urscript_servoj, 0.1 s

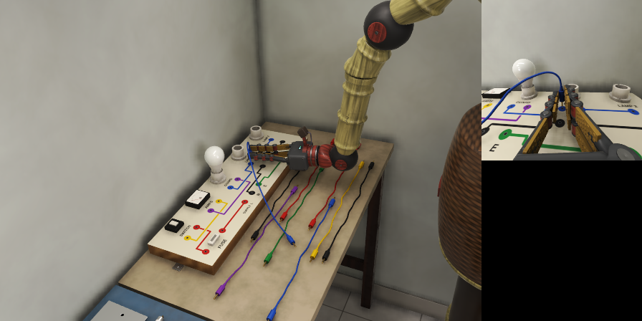R joints 15 55 67 49 157 76 4, 752 -85 76, 99 12 -10, 12 -99 0, 12. Torso joints 404. Base. Camera 145 1004 878, 43 -71 -55, -88 -46 -9
servoj([0.2612, 0.9628, 1.1668, 0.8484, 2.7478, 1.3195, 0.0622])
rq_move(232)
set_torso([0.404])
set_base([0.000, 0.000, 0.0000])

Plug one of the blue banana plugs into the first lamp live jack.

servoj([0.2607, 0.9840, 1.1603, 0.8348, 2.7482, 1.3230, 0.0651])
rq_move(255)
set_base([0.000, 0.000, -0.0001])
